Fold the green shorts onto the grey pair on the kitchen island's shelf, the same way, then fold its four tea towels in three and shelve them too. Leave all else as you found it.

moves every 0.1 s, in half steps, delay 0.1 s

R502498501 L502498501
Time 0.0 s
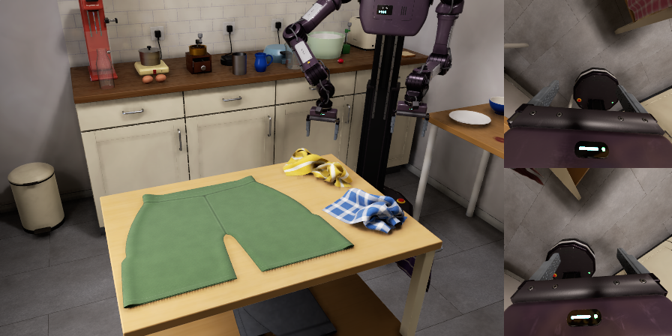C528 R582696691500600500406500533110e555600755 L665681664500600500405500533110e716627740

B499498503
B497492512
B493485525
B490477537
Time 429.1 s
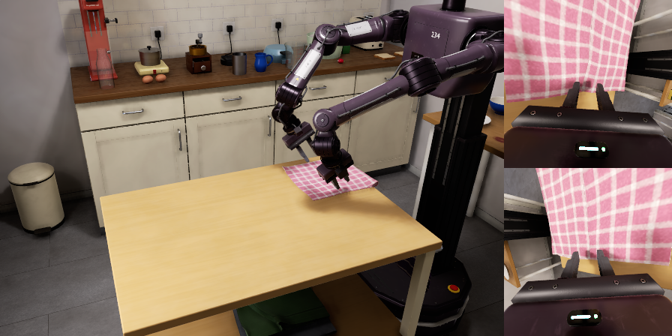C528 R561687622550587497417546468040e575583669 L580687574534587536582454533040e623584546

R466488487500496530506 L467488486480504522506
R464492487498496530500 L465492485480504522500
R463498486498496530505 L463498486480504522504
R458504486500498530500e501492492 L459504484480502522500
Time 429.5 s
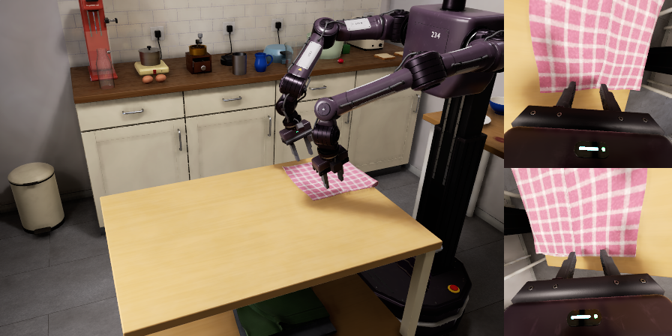C528 R552685619529596497410526465051e574579673 L572685571520596521589473536050e624580545

R457510483500498530504e503494484 L456510481481502524505
R457514483500498530500 L456516481481502524500
R459516484499500528500 L460516481482500521500
R476510490499500517500 L476510490488500512500
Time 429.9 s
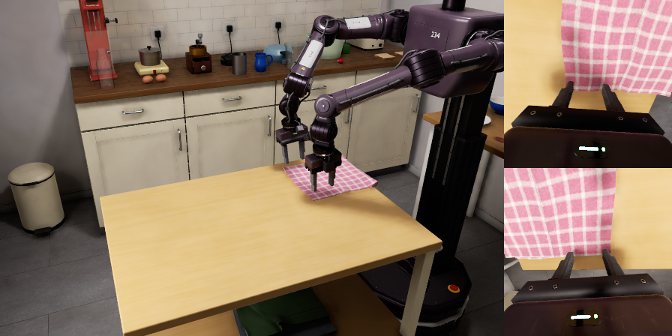C528 R542688615507600497407505464055e575579671 L561688567503600507593495537055e623581546

hold
hold
hold
hold
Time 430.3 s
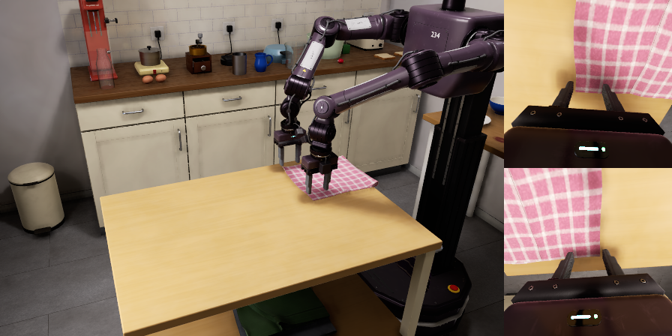C528 R540689614502600497407501464055e575579670 L559689566500600503593499537055e623581547

hold
R502508501 L503506497
R501518498 L506514496
R502520496500498500500 L506518496502502501500
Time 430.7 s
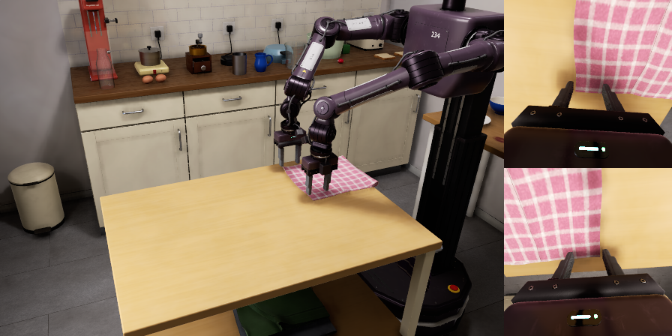C528 R540691614502600497407501464055e575581669 L560691565500600503593499537055e623582547

R501518498 L506516496
L505508498
R504502502
hold
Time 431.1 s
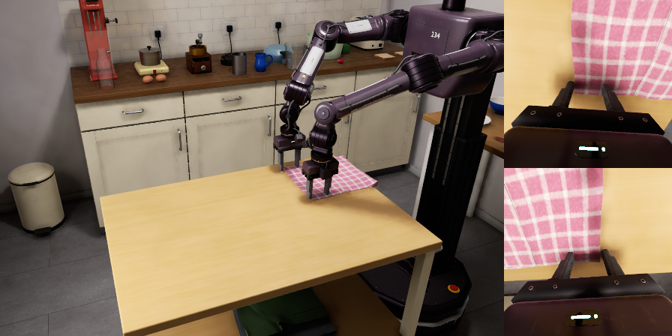C528 R540693614502600497407501463055e575582668 L560693565499600504593499537055e623583547

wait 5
R504500502
R504502502 L504500502
R502504501 L504502502
R502504501
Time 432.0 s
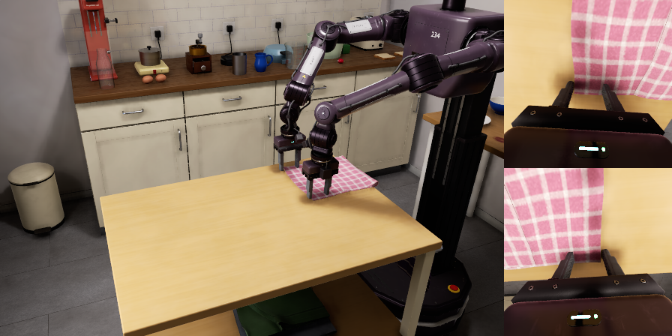C528 R540694614502600497407501463055e576583668 L560694565499600504593499536055e623584547

R502506501 L503502499
hold
R504506502500500500495 L504502500500500500496
R506506502 L506504501
